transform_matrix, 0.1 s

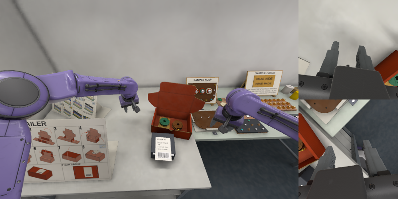R 442 -353 162, 17 -12 -98, -55 -84 0, 55. L 607 98 130, 25 10 -96, 35 -94 0, 35. Base. Head -2 42. Camera 134 -3 632, 74 -3 -67, -4 -100 0
right matrix: 0.818 -0.549 0.172 0.442 -0.537 -0.836 -0.116 -0.353 0.207 0.003 -0.978 0.162; gripper: 0.055
left matrix: 0.905 0.347 0.248 0.607 0.333 -0.938 0.096 0.098 0.266 -0.004 -0.964 0.130; gripper: 0.035
base: 0.000 0.000 0.000
head: -0.035 0.738

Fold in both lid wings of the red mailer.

left matrix: 0.904 0.347 0.249 0.606 0.333 -0.938 0.096 0.098 0.267 -0.004 -0.964 0.130
base: 0.000 0.000 -0.107
